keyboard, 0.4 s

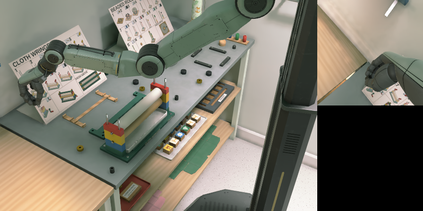R -492 940 1235, 0 100 0, -96 0 28, 7, tips 20 44 148, 31 71 150, 8 70 149, -14 52 67. Base. Camera 1119, 0 62 79, 100 0 0

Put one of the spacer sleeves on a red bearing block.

> d58 r12 s20 q8 x7
